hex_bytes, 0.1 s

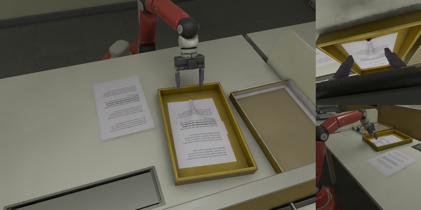R 131 677 629, 8 87 -49, 99 0 16, 84. Camera 762, 0 79 62, 100 0 0

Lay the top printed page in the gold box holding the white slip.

83C7DF6FD800800800098
